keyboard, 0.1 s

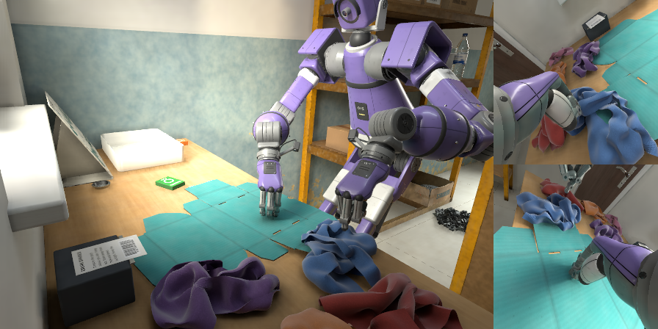R 80 399 762, 0 100 -3, -3 -3 -100, 0, tips 13 46 122, 21 49 125, 4 49 124, -13 51 122. L 215 324 574, 0 100 -1, 73 0 68, 0, tips 24 -47 82, 17 -52 126, 6 -44 79, -10 -40 68. Base. Camera 1155, 1 33 94, 100 -2 0

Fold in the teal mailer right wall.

L> thumb 0 2 -1 index -1 1 0
